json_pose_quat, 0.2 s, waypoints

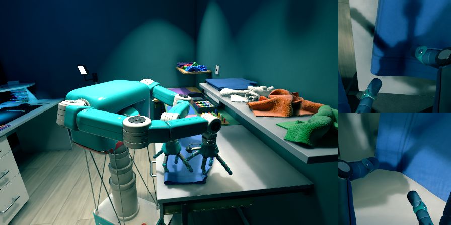R 564 -49 807, -1 0 -100, 10 100 0, 55, tips 0 -34 123, 96 0 109, 0 34 123, -96 0 109. L 419 -107 815, 0 0 -100, 12 99 0, 55, tips 0 34 123, 96 0 109, 0 -34 123, -96 0 108. Base. Camera 720 -696 1298, -43 84 -33, 89 45 -3
{"right": {"position": [0.564, -0.049, 0.807], "rotation": [0.003, -0.049, -0.999, 0.001], "gripper": 0.055, "thumb": [0.000, -0.034, 0.123], "index": [0.096, 0.000, 0.109], "middle": [0.000, 0.034, 0.123], "ring": [-0.096, 0.000, 0.109]}, "left": {"position": [0.419, -0.107, 0.815], "rotation": [0.002, -0.062, -0.998, 0.001], "gripper": 0.055, "thumb": [0.000, 0.034, 0.123], "index": [0.096, 0.000, 0.109], "middle": [0.000, -0.034, 0.123], "ring": [-0.096, 0.000, 0.108]}, "base": [0.000, 0.000, 0.000]}

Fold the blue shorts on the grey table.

{"right": {"position": [0.560, -0.050, 0.804], "rotation": [0.003, 0.017, -1.000, 0.002], "index": [0.096, 0.000, 0.108], "ring": [-0.096, 0.000, 0.108]}, "left": {"position": [0.418, -0.111, 0.810], "rotation": [0.002, -0.049, -0.999, 0.001], "ring": [-0.096, 0.000, 0.109]}}
